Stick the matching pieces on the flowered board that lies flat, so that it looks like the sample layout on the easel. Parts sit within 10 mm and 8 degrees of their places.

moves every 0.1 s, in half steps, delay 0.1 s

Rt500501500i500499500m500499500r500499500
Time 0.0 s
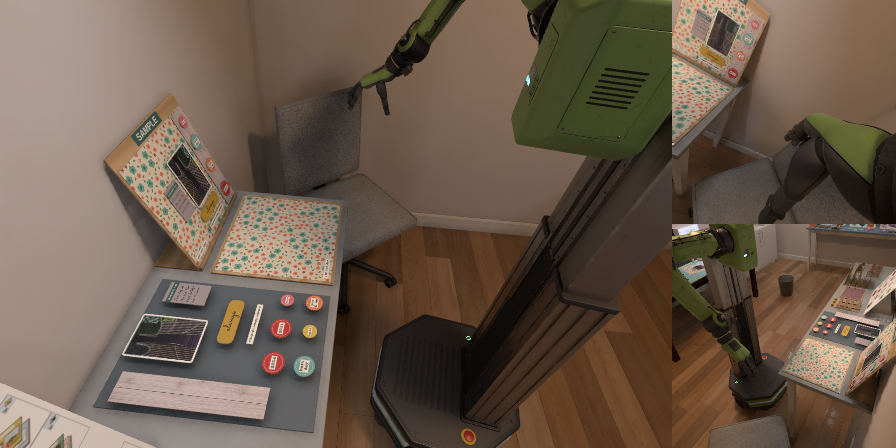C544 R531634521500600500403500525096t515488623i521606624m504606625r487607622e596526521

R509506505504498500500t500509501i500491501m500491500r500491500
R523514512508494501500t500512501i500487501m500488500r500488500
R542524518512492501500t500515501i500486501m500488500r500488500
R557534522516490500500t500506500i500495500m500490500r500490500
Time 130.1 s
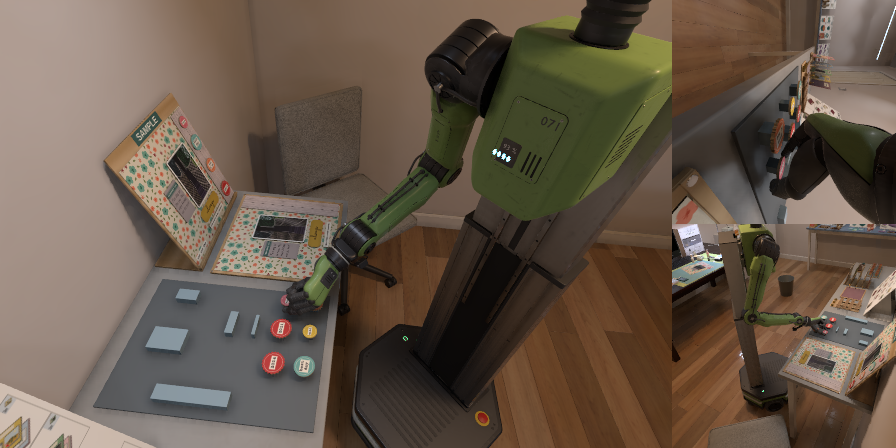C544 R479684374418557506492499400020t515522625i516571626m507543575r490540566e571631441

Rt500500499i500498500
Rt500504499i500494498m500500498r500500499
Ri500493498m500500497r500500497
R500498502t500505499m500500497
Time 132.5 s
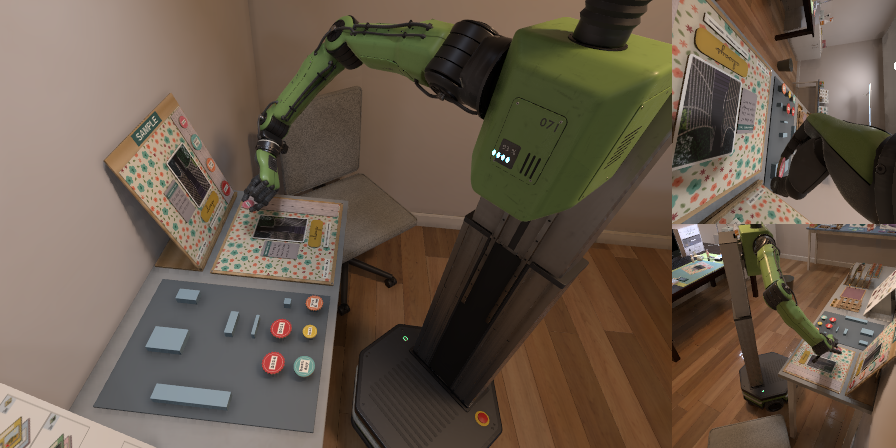C544 R449661433437566459557504418016t515524624i515567625m507544567r490541559e510572475

hold
hold
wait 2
R492502513500508502500
R484506532499516504500
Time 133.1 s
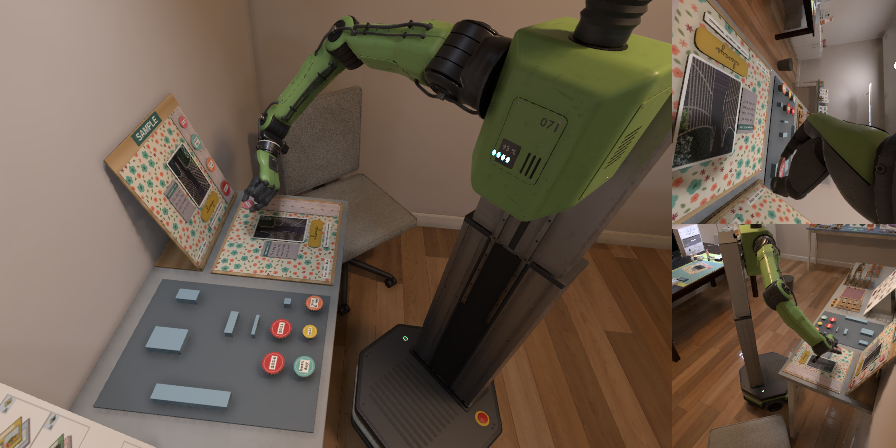C544 R449661433437566459557504418016t515524624i515567625m507544567r490541559e511572475

R478514550498522504500
R476520557497526506500
R480524564497530506500
R483528566495534505500
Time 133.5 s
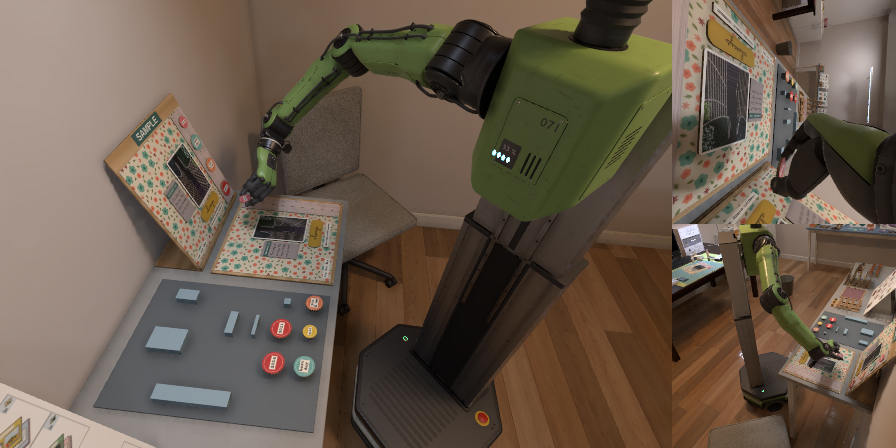C544 R444663442430564468545504411016t515524624i515567625m507544567r490541559e514577476

R490536563495534505500
R496542560496534503500
R501548555496534503500
R504554549496532503500
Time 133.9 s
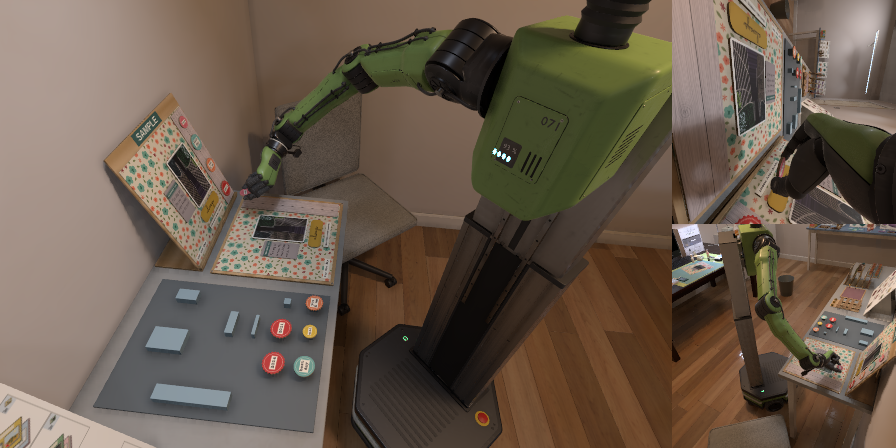C544 R442670456422561484522502402016t515524624i515567625m507544567r490541559e521588476

R508556535498530504500
R509552523498526502500
R508544513500520502500
R505534507500514502500
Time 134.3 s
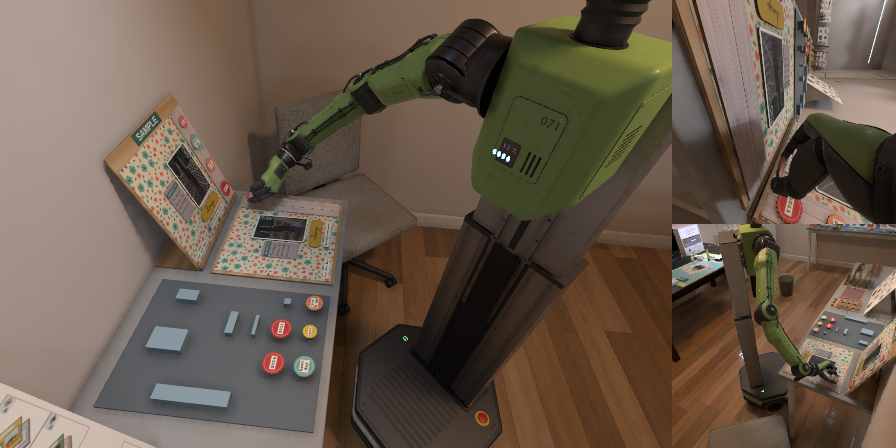C544 R443681465419559499500499400016t515524624i515567625m507544567r490541559e527600472

R502518502
R500506500
hold
hold
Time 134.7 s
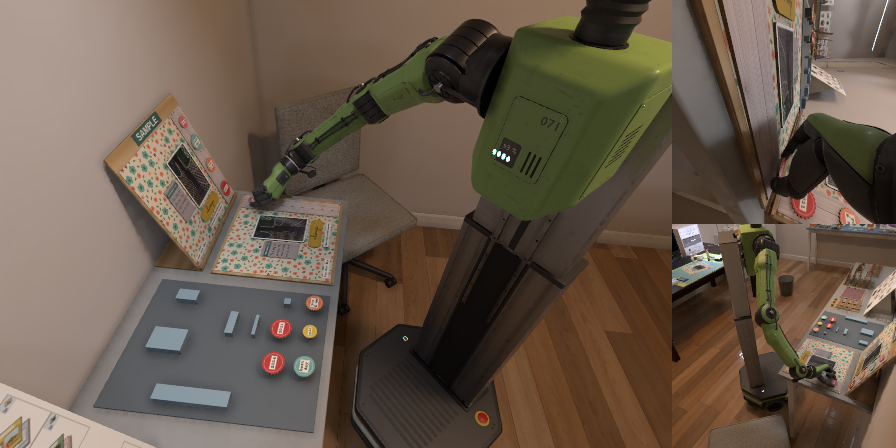C544 R444686466419558504494499400016t515524624i515567625m507544567r490541559e528604469

Rt500503500i501498500
Rt499500500i500499500
Rt500498500i500501500
R500498498t500497500i499503500
R499488496496496499500t501496500i500504500
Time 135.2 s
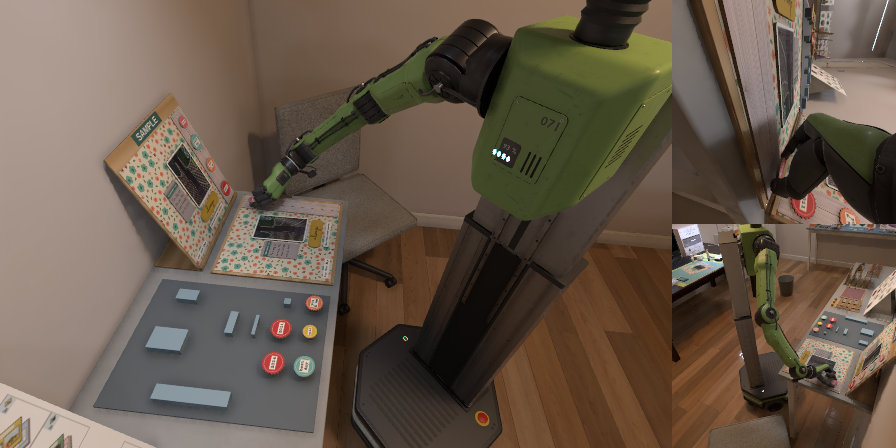C544 R444686466419558504494499400019t515522624i515568625m507544567r490541559e528604469

R497478492492492499500t500494500i500508500m500500502r500500502
R498476486484494500500m500500504r500499504
R497482477476498501500m500500505r500499505
R497498475473504503500m499500504r500499504
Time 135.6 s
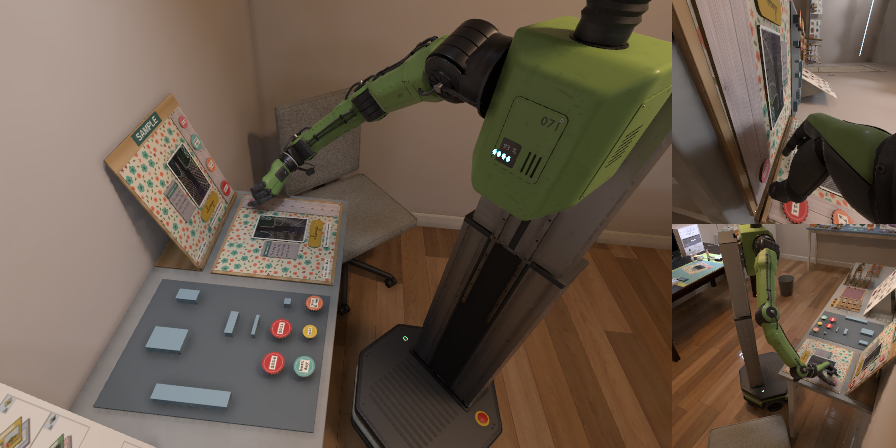C544 R443682463419558496498490401028t515517624i515576625m507543570r490541562e527602470

R497512475477510503500m499500503r500500503
R500520484486510502500
R499520492494508501500
R501514496498506502500
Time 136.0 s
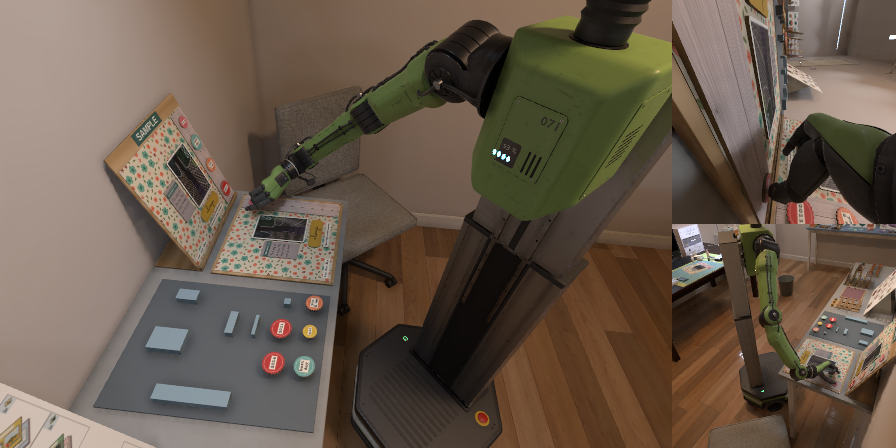C544 R443684459417556494492476403029t512517624i515577625m506543574r490541566e526610464

Rt504500500
Rt506499501
Rt508499501
R498500498500498498500t509495501i500504500
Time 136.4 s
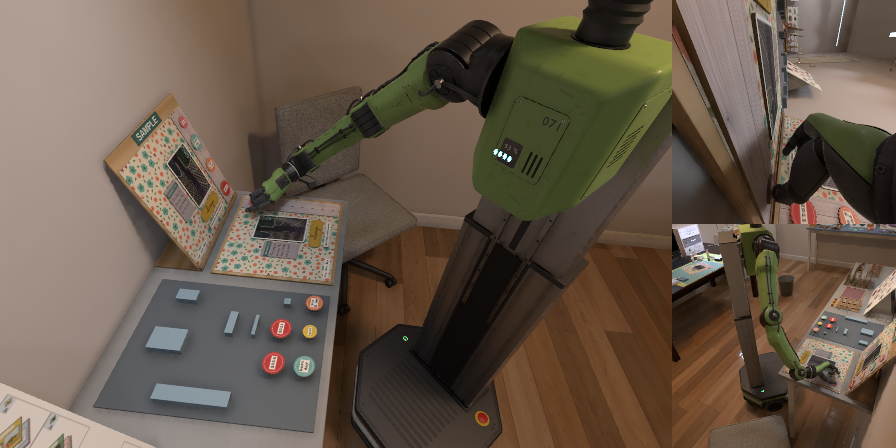C544 R443685459417555495491476403028t509517624i515577625m506543574r490541566e526610463

R496488485500492498500t511491501i500506500
R494478469501486496500t511491500
R497482443503484494500t510494500
R502488420507486495500
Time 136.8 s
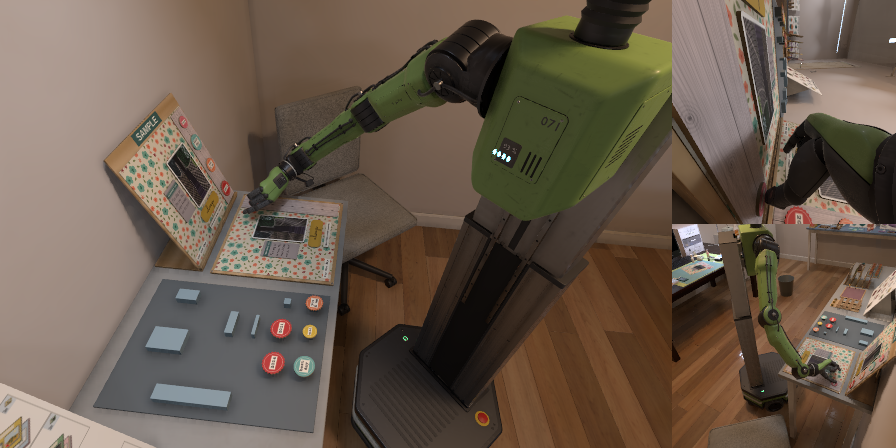C544 R442682452419557489497478402040t519508624i515583625m506543574r490541566e527606467

R512494403509488495500t500501500
R519496396509490495500t495503500
R530494395509492495500t494503500
R538490396509492495500
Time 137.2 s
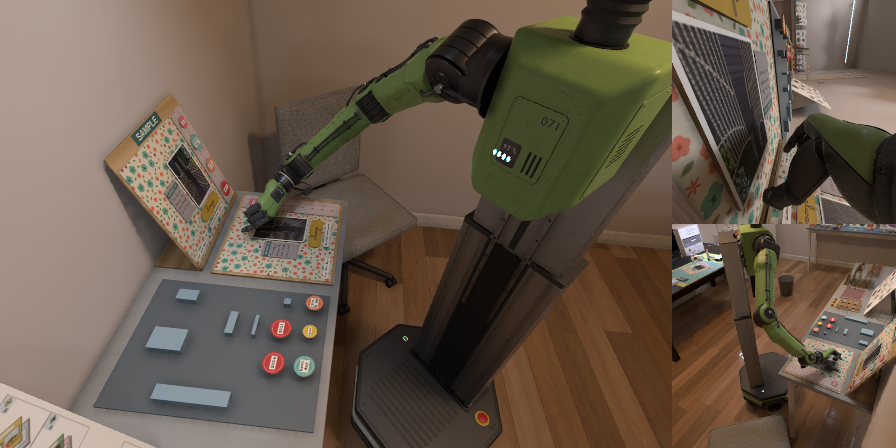C544 R445682434421560488503484401039t518509624i515583625m506543574r490541566e530604470

R547484401509492495500
R553480404508494497500
R558474409508494497500
R562468413507494495500
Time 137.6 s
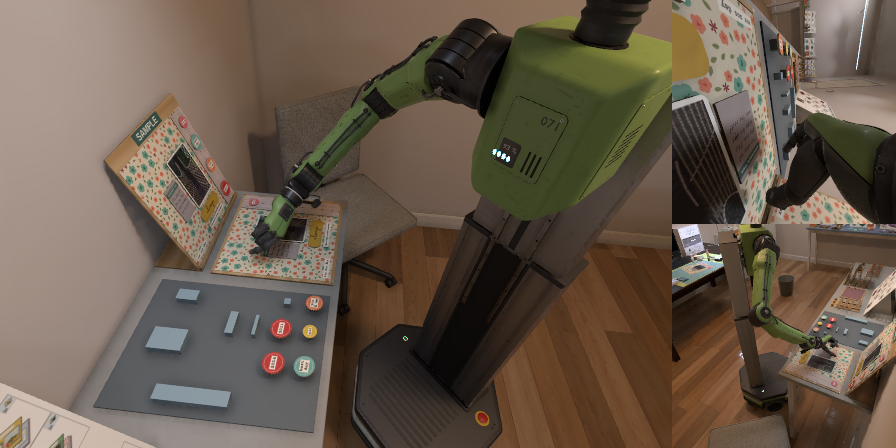C544 R454679413423563489507491401038t515510624i515583625m506543574r490541566e534602473

R562464425507494495500
R559464437506496497500
R549466450506496497500
R539472465
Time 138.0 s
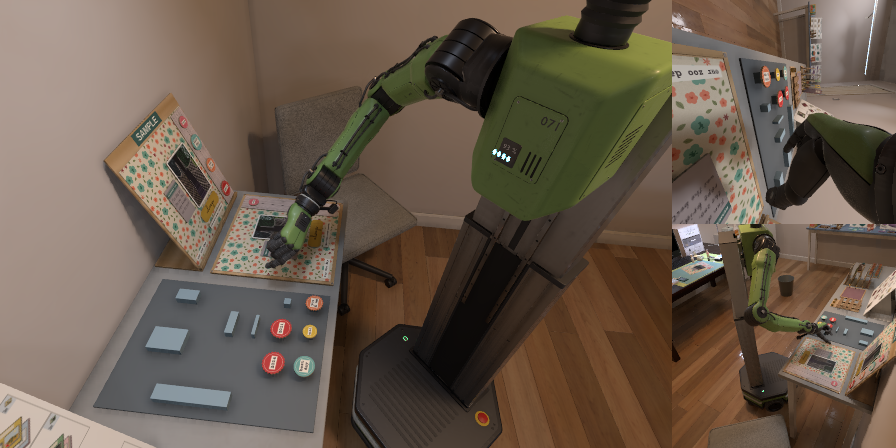C544 R468671397425566490510496401038t515510624i515583625m506543574r490541566e538600475

R523484481502498498500
hold
hold
hold
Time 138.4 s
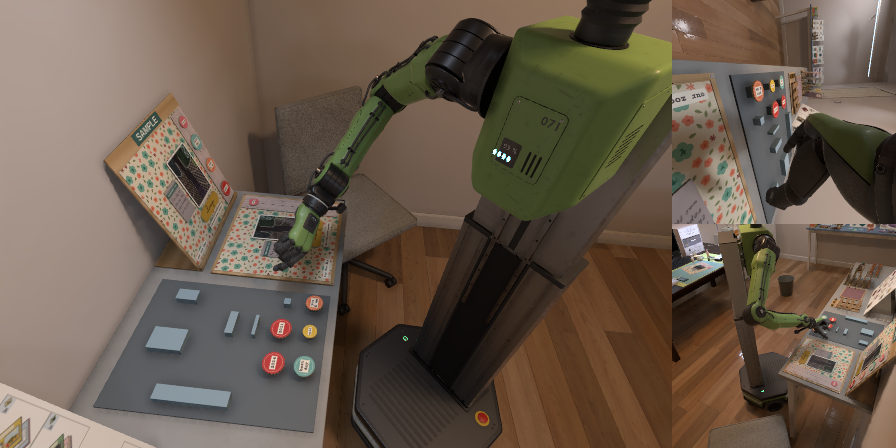C544 R471669395426567490510497401038t515510624i515583625m506543574r490541566e539600475

B500500505
B500500518
B500500536
R498498498 B500500552
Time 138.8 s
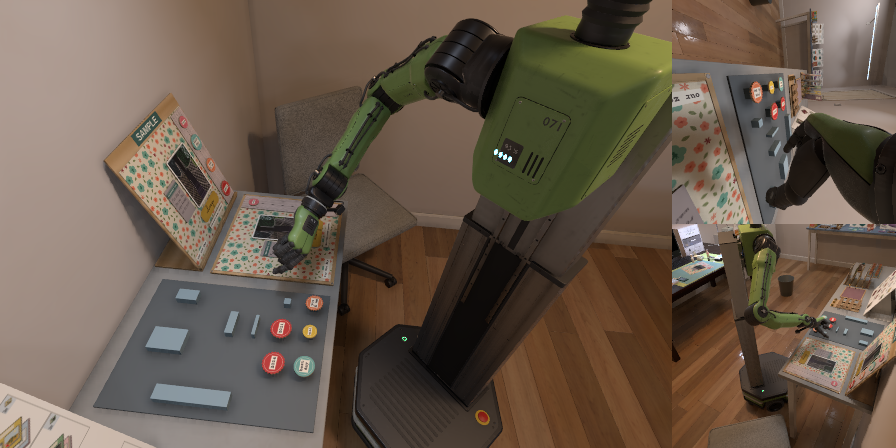C544 R471669389427567487515497401038t515510624i515583625m506543574r490541566e534600473

B500500562
B500500566
B500500564
B500500555
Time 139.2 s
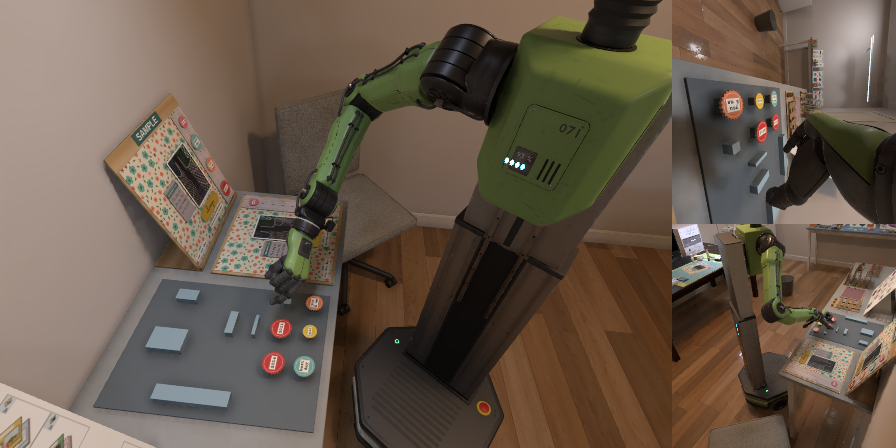C544 R471669368430567475531497405038t515510624i515583625m506543574r490541566e522599463

B500500541
B500500523
hold
hold
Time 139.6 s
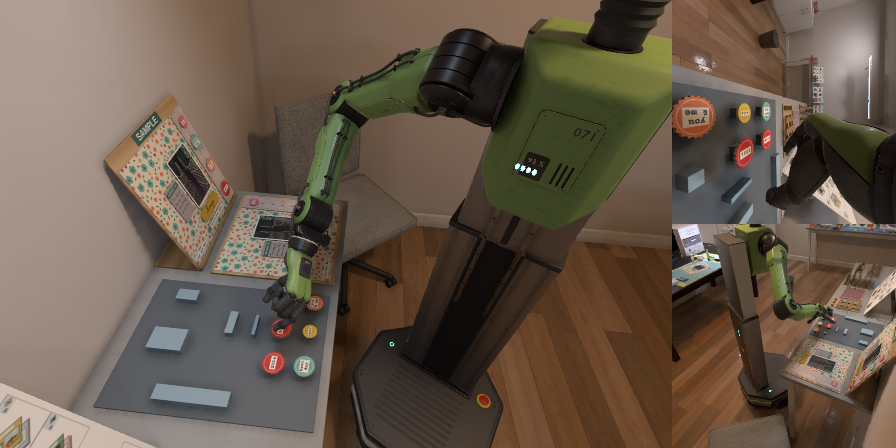C544 R473669355433567468541497409038t515510624i515583625m506543574r490541566e512599453

hold
R500502500
hold
hold
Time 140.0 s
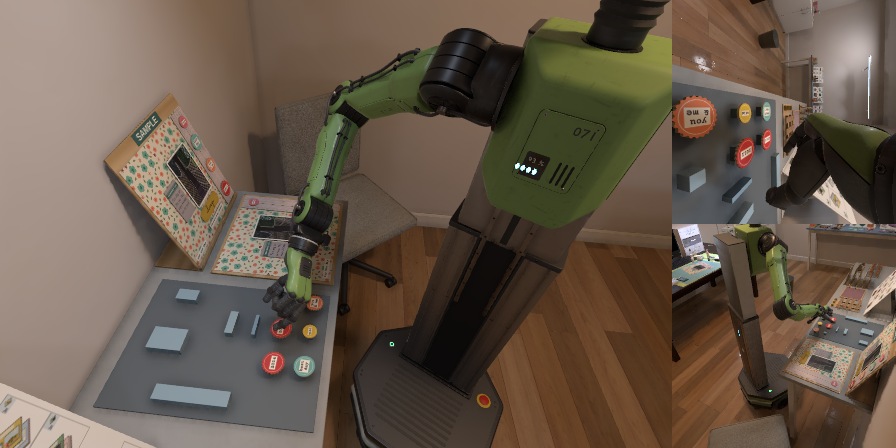C544 R473669356433567468541497409038t515510624i515583625m506543574r490541566e512599453

hold
R514508489497508505500
R528520473498518510500
R545524457498522510500
R552526445501522507500
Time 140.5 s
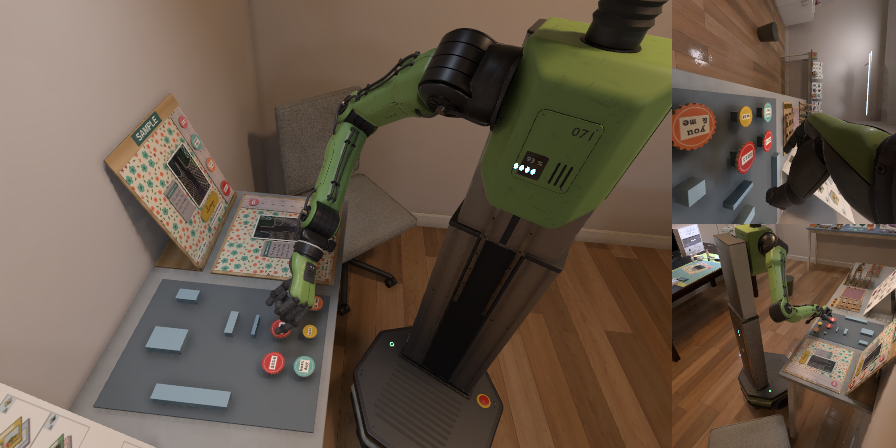C544 R476671353427563473533498406038t515510624i515583625m506543574r490541566e528613449

R555528435501518503500
R555530431502514501500
R547532438501510498500
R537532454502506496500
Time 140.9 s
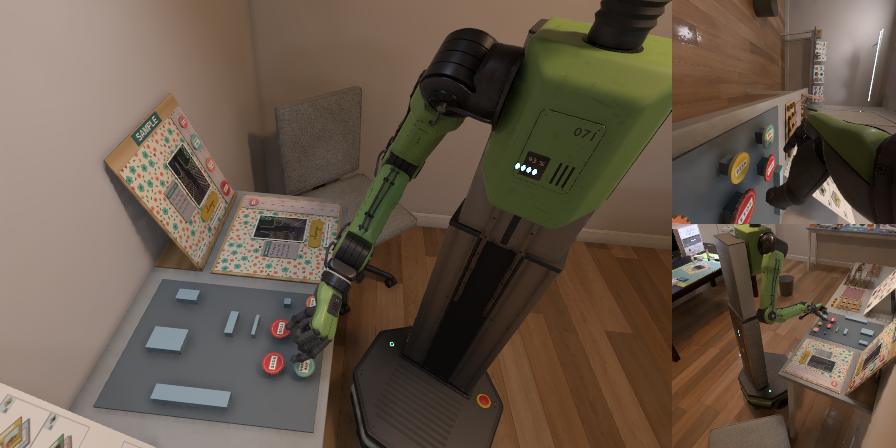C544 R486677341423561482522499402038t515510624i515583625m506543574r490541566e549628435

R524530474
R514528489
R506518496
hold
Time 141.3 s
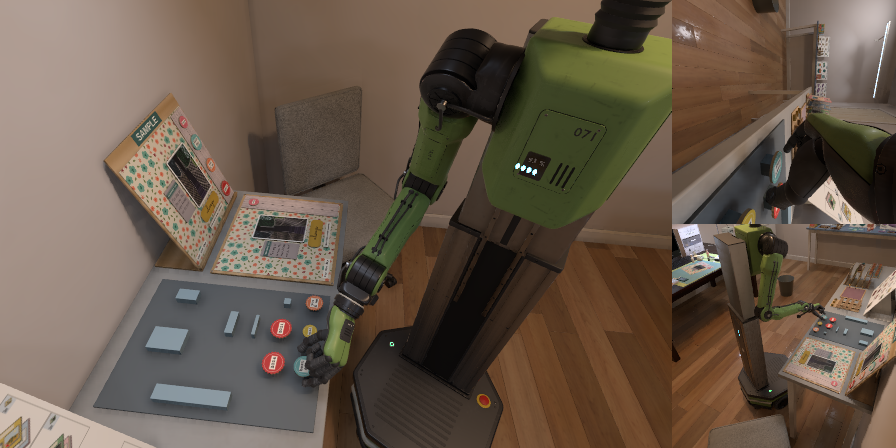C544 R492684333424563485520500402038t515510624i515583625m506543574r490541566e559633424

R502500501
hold
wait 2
R499500502
hold
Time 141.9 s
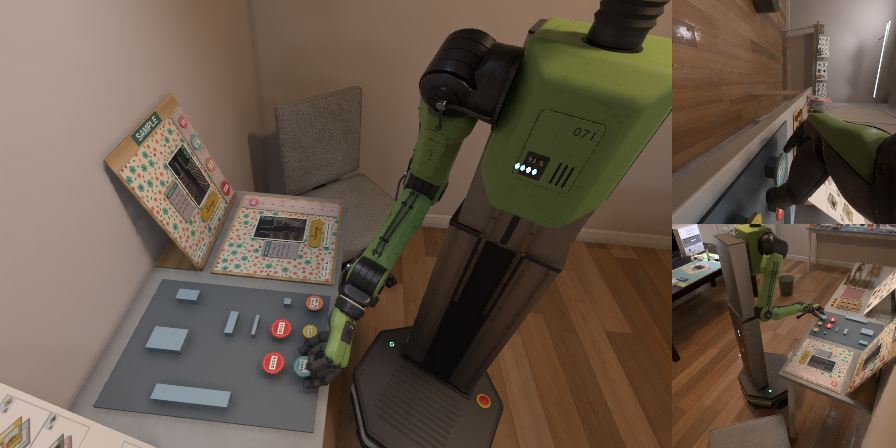C544 R492684334424563484519499402038t515510624i515583625m506543574r490541566e559633424

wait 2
Rt499508500i500492500
Rt499501500i500498500
R500498500t500505500i501494500m500500498r500500498
Rt500503500i500495500m500500501r500499500
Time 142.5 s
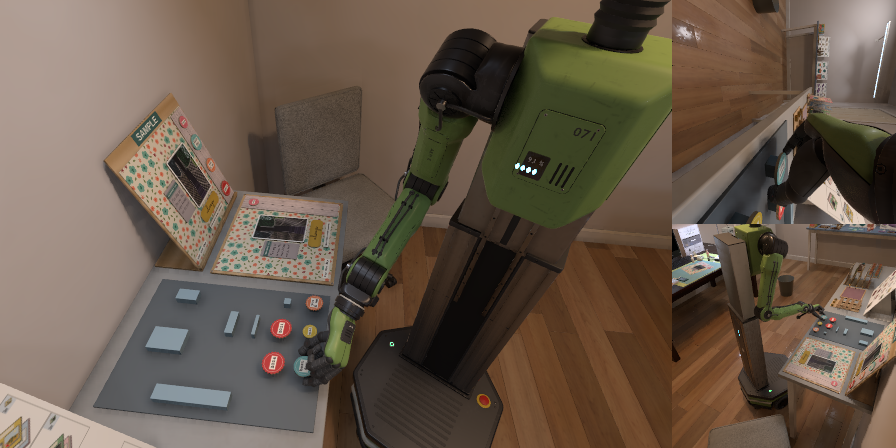C544 R492684334424563484519499402033t515513624i515579625m506543574r490541566e559633425

Rr500500501
Rt500504500i499496500
Rt500504500i500499500
Rt500501500i500499500
Rt501504499i501494499m500500499r500500499
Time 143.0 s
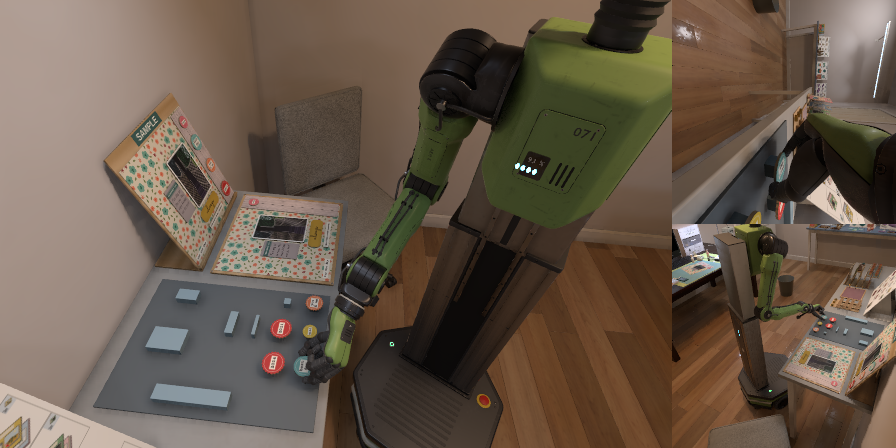C544 R492684334424563484519499402026t515518624i515574626m506543574r490541566e559633425

Rt501505499i501493499m500500497r500500497
R498494504i501492499
R492480512499500502500t500505500m500500497r500500497
R481472526497496505500m500500497r500500497
R468474545498492508500t500506499i500495499m500500497r500500497
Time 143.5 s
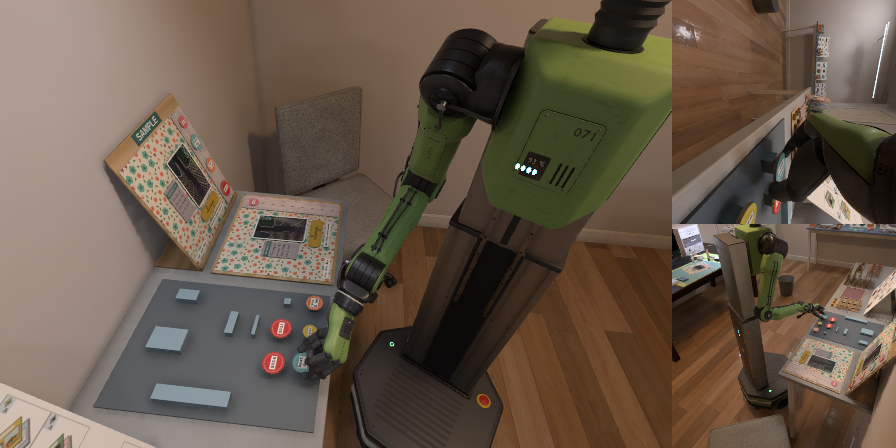C544 R490680336423561483521499402025t515517625i516572625m506543570r490541562e556631429

R453480562498486510500m500500497
R442482572495478511500r500501498
R439482573496472509500m500501498
R442482566496468505500
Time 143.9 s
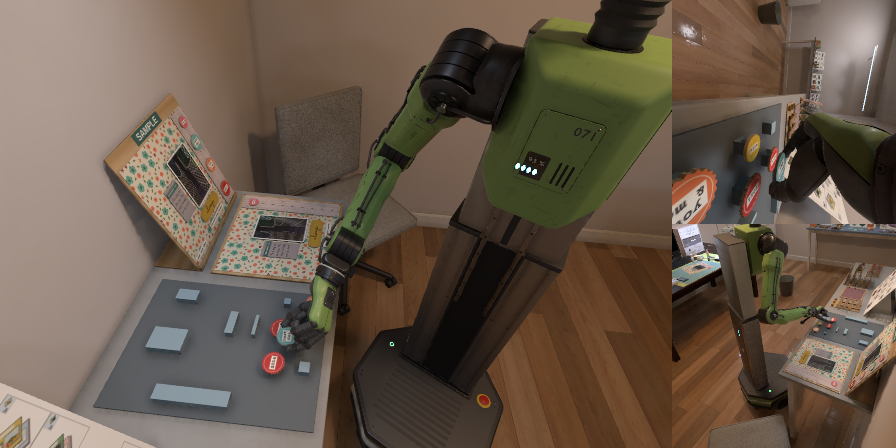C544 R481676348422556472532498405025t515518624i515573625m506543567r490541560e541622443

R448482557497466501500
R457478548499466497500
R465476541503468493500
R469474536504468491500
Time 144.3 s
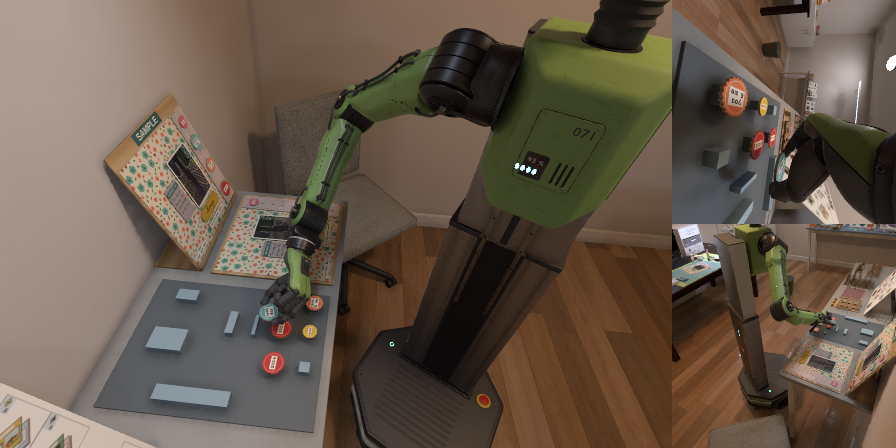C544 R471672359432556453555496416026t515518624i515573625m506544566r490542559e516602454

R477480525503476493500
R489490510502488496500
hold
hold
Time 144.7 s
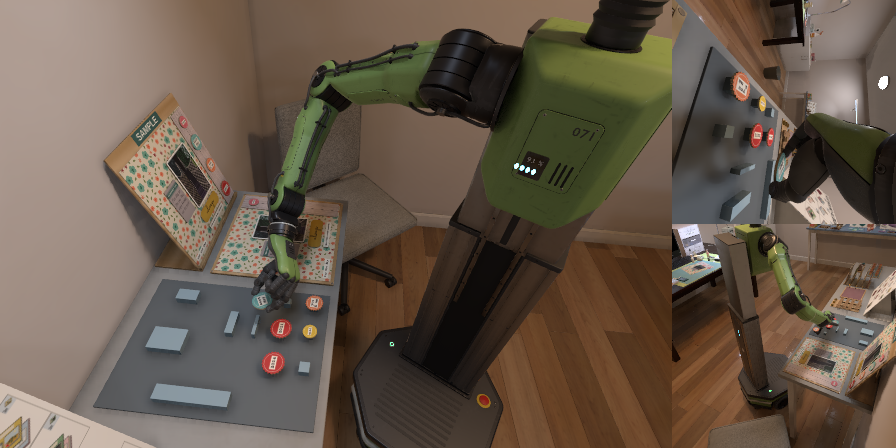C544 R467669363442560445566495425026t515518624i515573625m506544566r490542559e502588453

hold
B500500495
B500500482
B500500463
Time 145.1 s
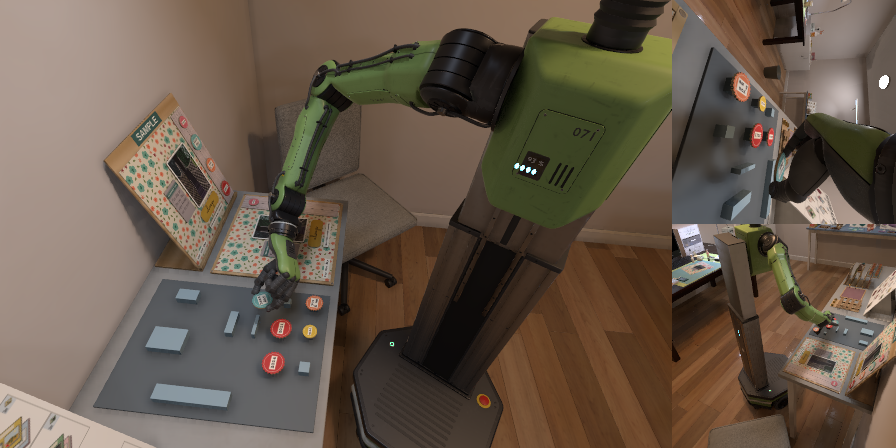C544 R467669364441560446565495424026t515518624i515573625m506544566r490542559e502588454

R501500503 B500500448
B500500441
B500500444
B500500456
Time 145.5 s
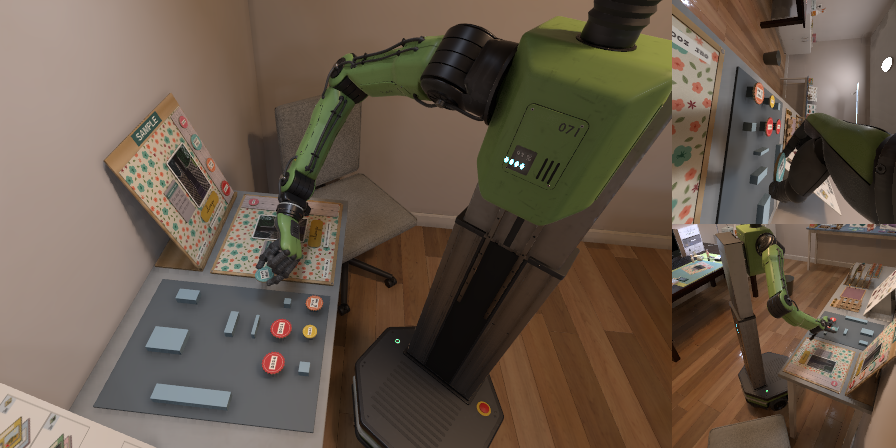C544 R466669386433560456552495414026t515518624i515573625m506544566r490542559e516588469

R501500498 B500500475
hold
hold
R500500498
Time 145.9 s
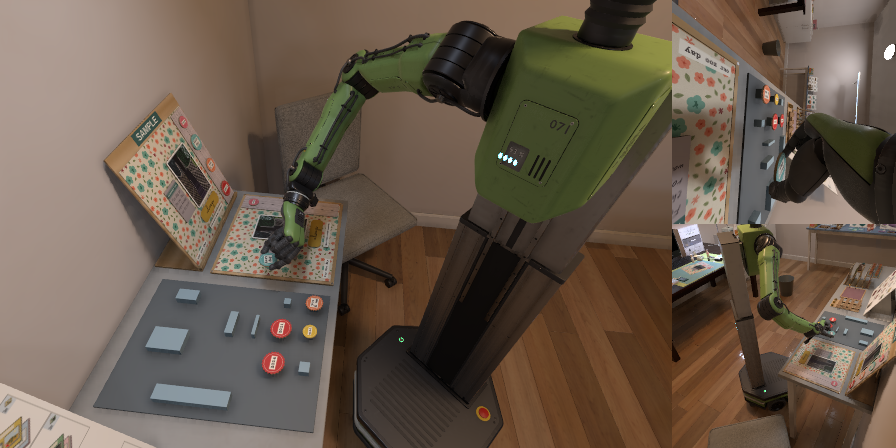C544 R467669392431560459548495412026t515518624i515573625m506544566r490542559e520588472

hold
hold
hold
R492508517
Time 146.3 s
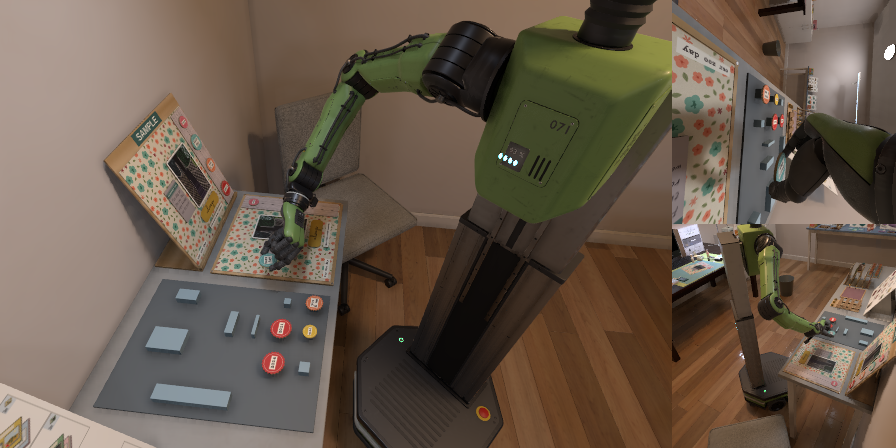C544 R467669392431560459548495412026t515518624i515573625m506544566r490542559e520589472

R484516535500502500500
R478524554500504498500
R474526568500504498500
R471528582502506498500
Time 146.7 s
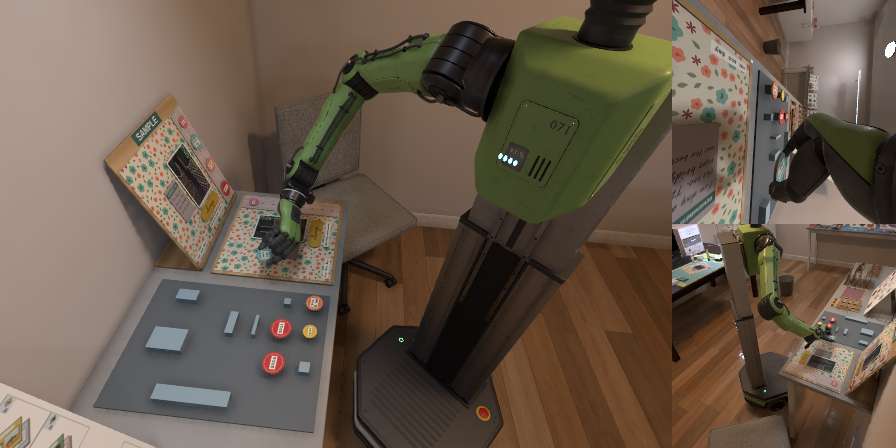C544 R462673402431561461546495411025t515518624i515573625m506544566r490542559e520589472

R472528590502506498500
R477524595502508500500
R480520598502508500500
R485516601502508498500
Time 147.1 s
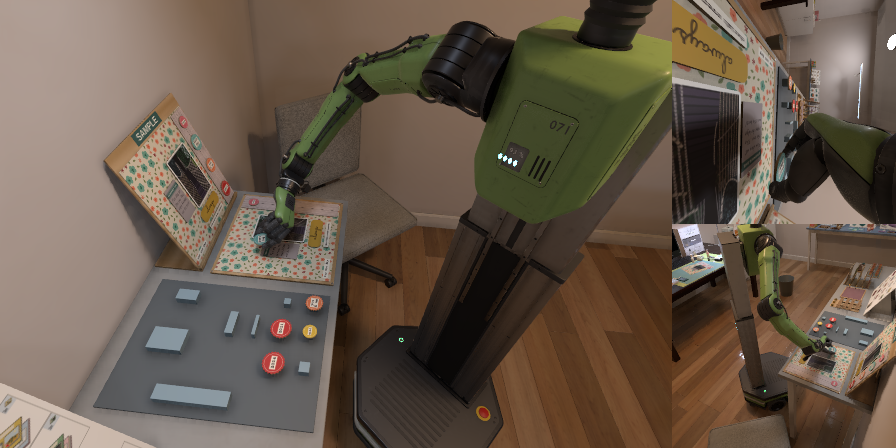C544 R458678420430561464542496409025t515518624i515573625m506544566r490542559e521590472

R490514600502508498500
R494512601502510500500
R500508600502512500500
R507508598502512500500
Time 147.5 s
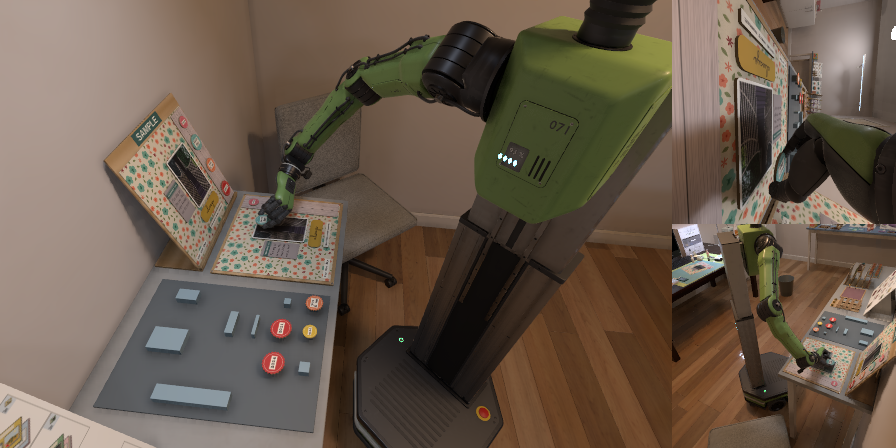C544 R456681444428563470536496407025t515518624i515573625m506544566r490542559e523593471

R510508592504514501500
R513512579504516501500
R515516563502516500500
R512522540502516500500
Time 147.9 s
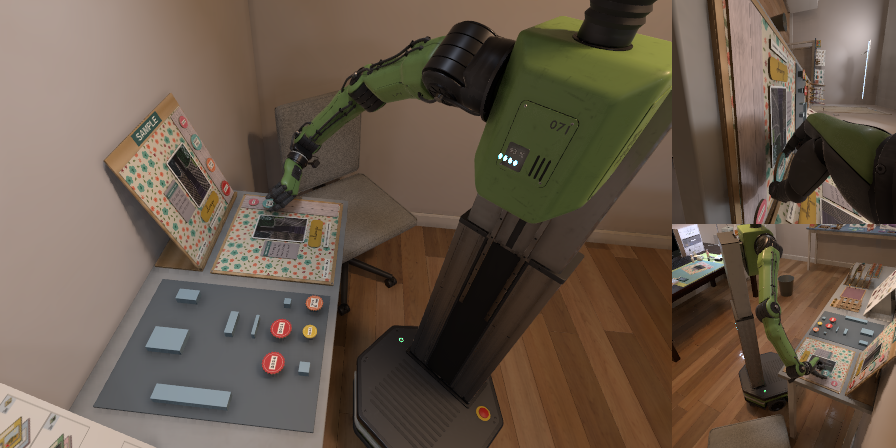C544 R458682460425563478527498404025t515518624i515573625m506544566r490542559e525596470

R507524522502514500500
R504516509
R502506502
hold
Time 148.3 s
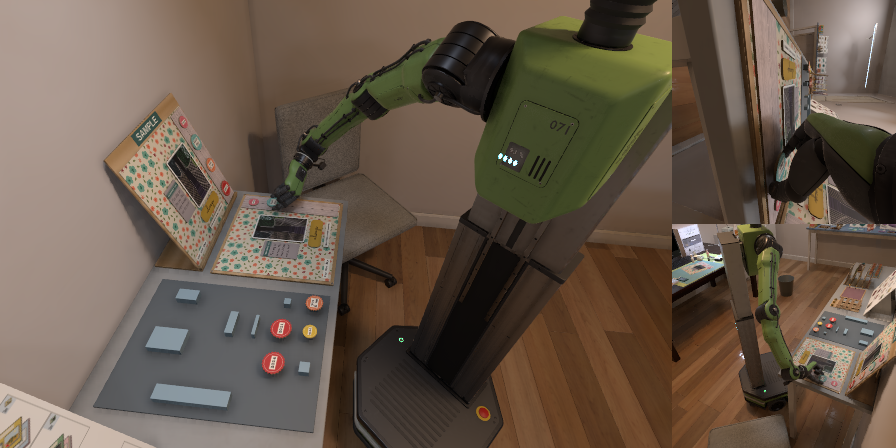C544 R459686465424563484519499402025t515518624i515573625m506544566r490542559e527600468

hold
R500500500500500500500
hold
Rt500503500i500497500
Rt501500500i500499500
Rt500498500i500501500
Rt500497500i500503500
R500494498498498500500t500496500i500504500
R501482494496494499500t500493500i500508500m500500502r500500502
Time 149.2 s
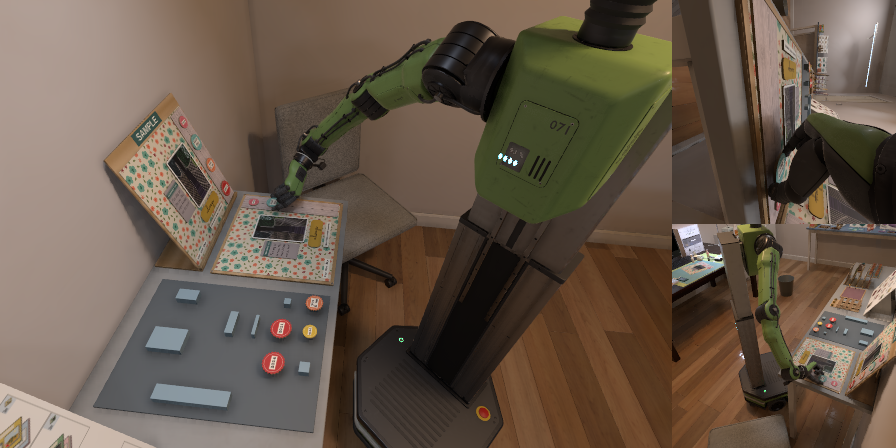C544 R459686465424563484520498402030t515515624i515576625m506544566r490542559e527600468

R503476486490492498500t500495500i500507500m500499505r500499504
R506476475482492496500m500500505r500499505
R505488468479498495500m500500505r500499504
R505504468479506495500
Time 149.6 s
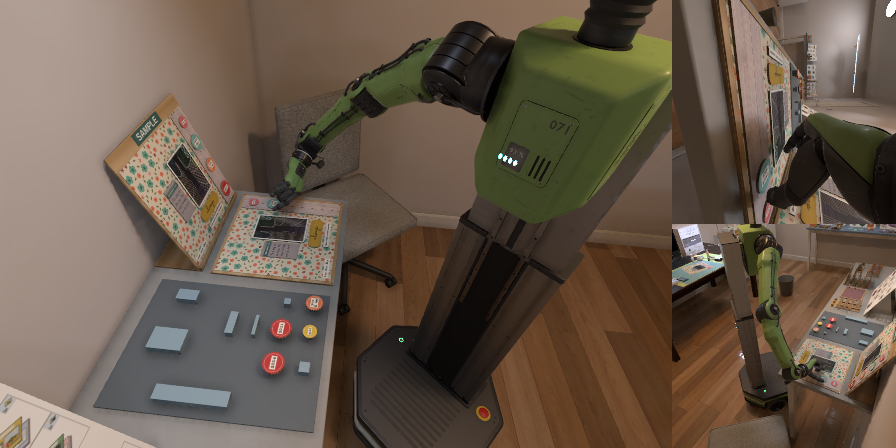C544 R460682460426562473524487404038t515510624i515583625m506544572r490540564e526600468

R503516476484512498500m500500502r500500502
R501520486492512500500
R499516494498508500500
R501510496t504500501
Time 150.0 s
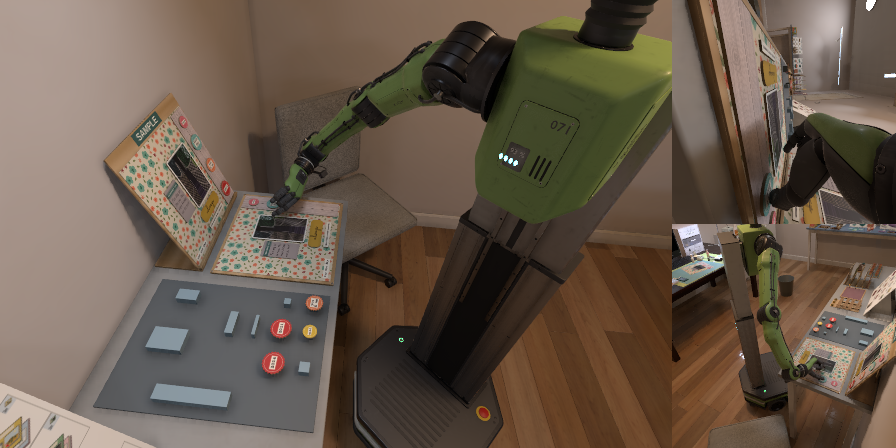C544 R461685457425561474517480403038t508511623i515583625m506544574r490540566e527605465

Rt508500501
Rt510500501
Rt512499501
R496494491498496500500t511500501i500499500
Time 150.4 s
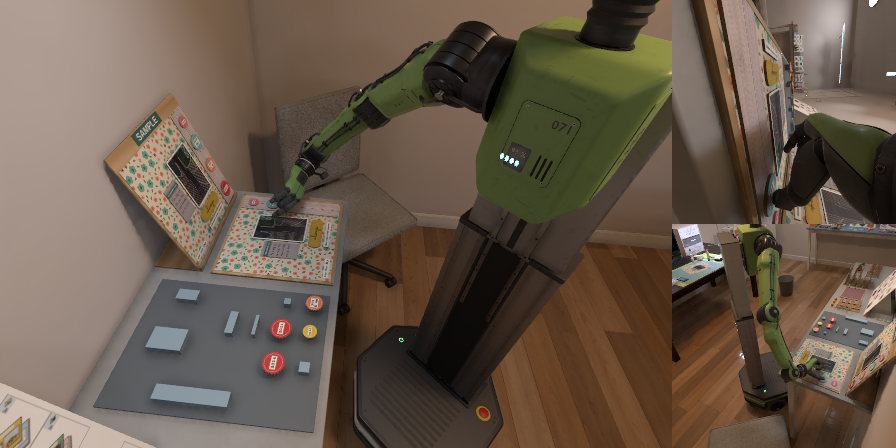C544 R461685457425561475517481403037t507512623i515583625m506544574r490540566e527605465

R495482478498488500500t512500501
R494478456500480500500t512501501
R497482432504478501500t509502501
R506488411506478501500
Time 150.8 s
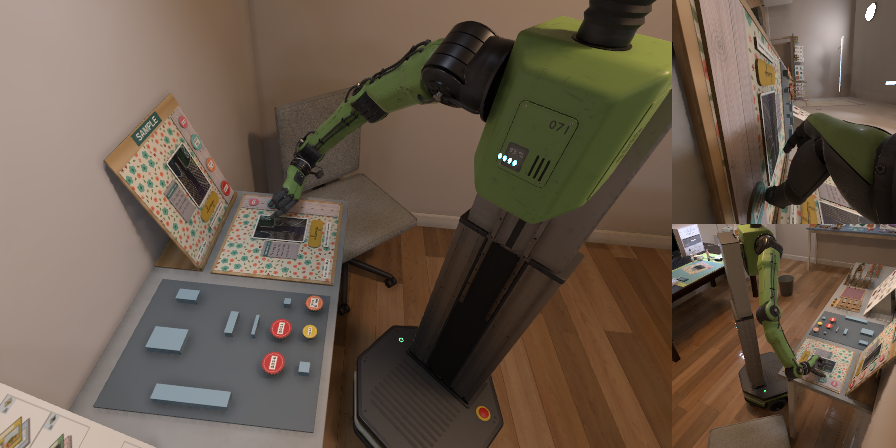C544 R459683450427561468526482405037t518511625i515582625m506544574r490540566e527602467

R517494399505482503500t497500500
R523496397505484503500t494500499
R529496398505484503500
R537490400505486505500
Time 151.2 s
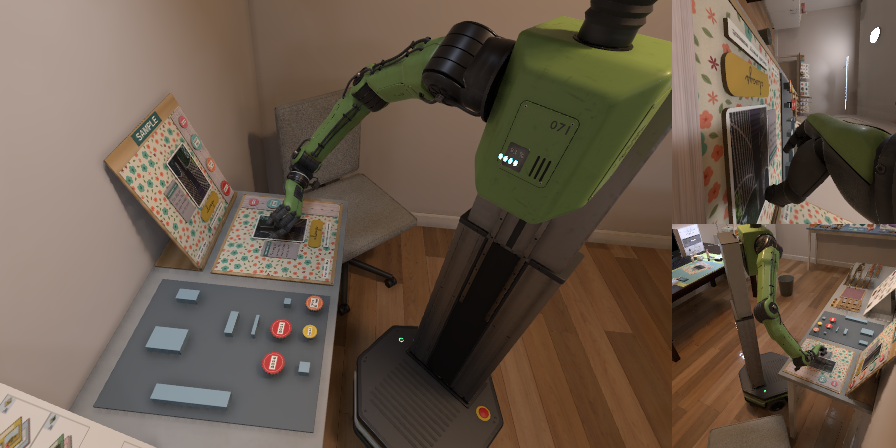C544 R464682426431561461540487409036t516512624i515582625m506544574r490540566e527595472

R543486401505488505500
R548480404505488503500
R553476409505488503500
R554472416505488503500
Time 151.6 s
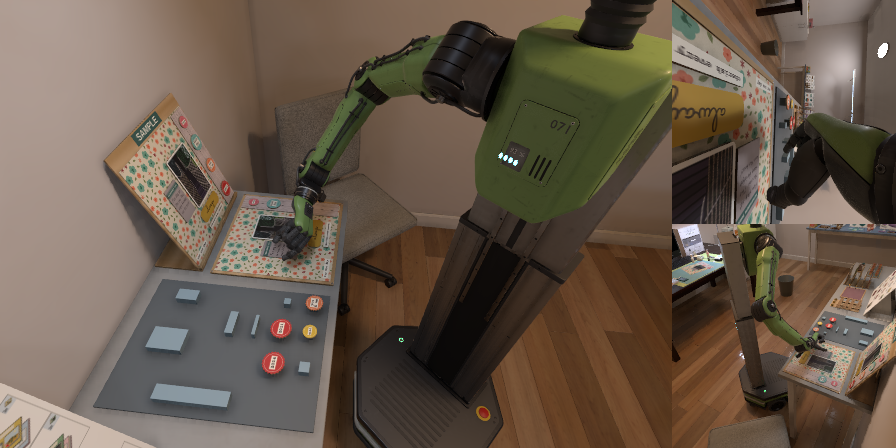C544 R472679408431560459546492412036t515512624i515582625m506544574r490540566e528592473

R552470424503490503500
R547470437503490503500
R538472451502492502500
R525480469
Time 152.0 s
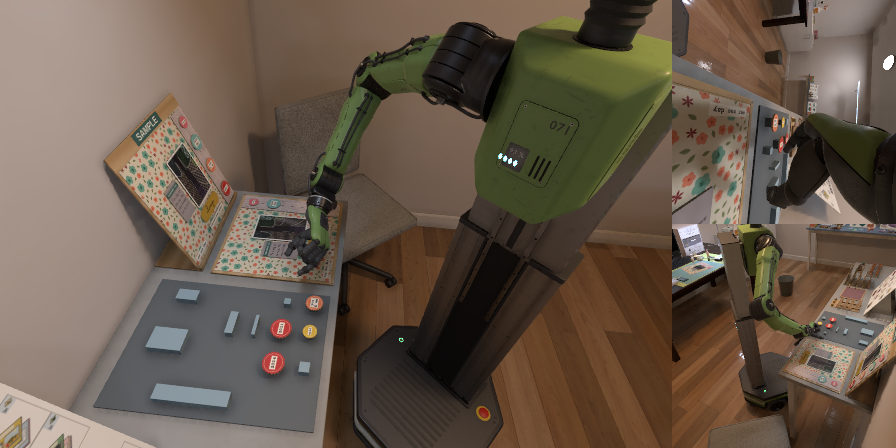C544 R483673393433559456552496415036t515512624i515582625m506544574r490540566e529590475

R511490486500498500500
hold
hold
hold
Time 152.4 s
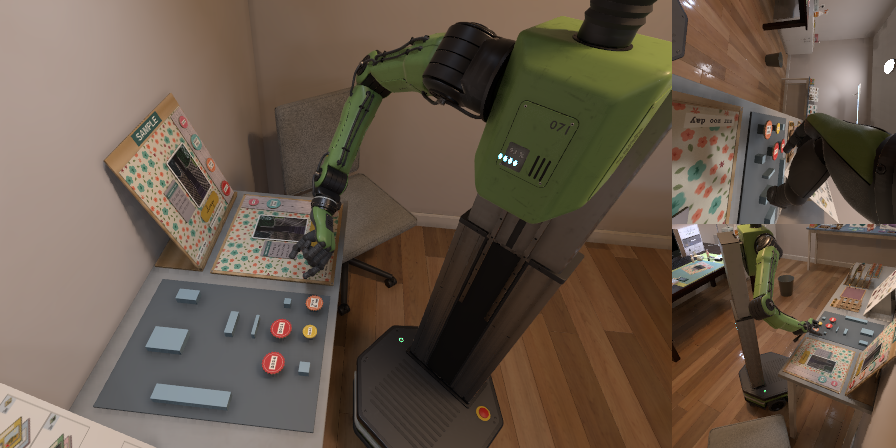C544 R485671390433559455553497415036t515512624i515582625m506544574r490540566e529589475

B500500505
B500500519
B500500536
B500500546
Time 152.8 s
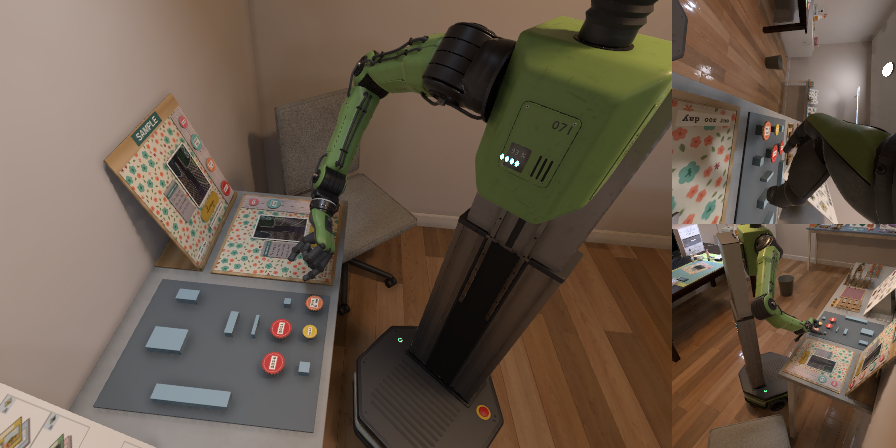C544 R485671387435559453556496417036t515512624i515582625m506544574r490540566e527589474

B500500544
R501498498 B500500529
R502498501
hold
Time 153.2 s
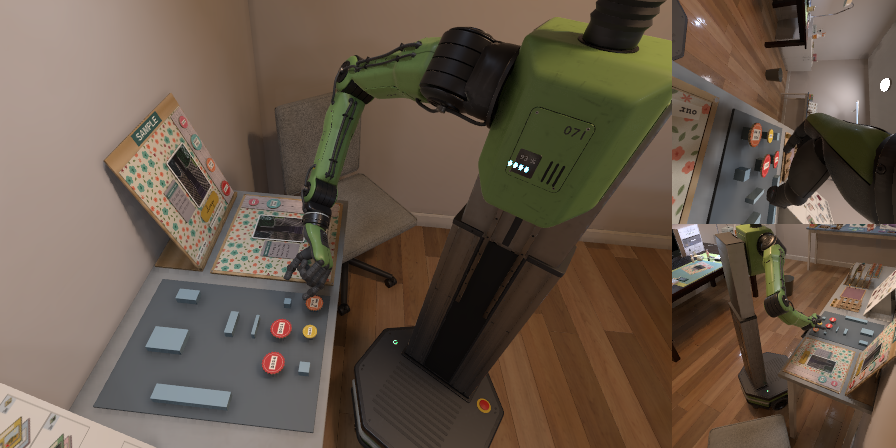C544 R485671375440559446565496424036t515512624i515582625m506544574r490540566e516589465

R501500503
hold
hold
hold
